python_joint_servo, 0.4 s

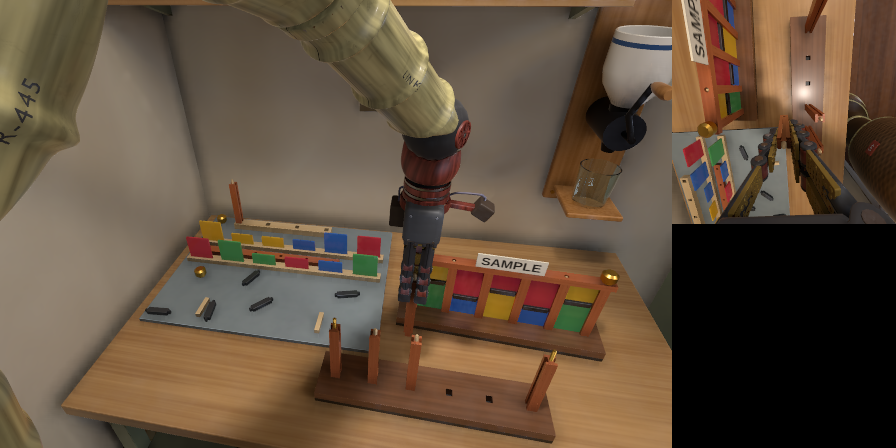R joints -1 6 29 94 1 50 -120, 573 12 1016, 1 2 -100, -87 -49 -2, 17. Torso joints 217. Base. Camera 119 -228 1490, 61 55 -57, 66 -75 -2
arm.servo_j([-0.011, 0.113, 0.514, 1.635, 0.024, 0.867, -2.088])
arm.gripper.move(0.017)
torso.move(0.217)
base.move(0.000, 0.000, 0.000)

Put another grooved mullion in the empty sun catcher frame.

arm.servo_j([0.159, 0.107, 0.538, 1.663, 0.002, 0.828, -2.244])
arm.gripper.move(0.009)
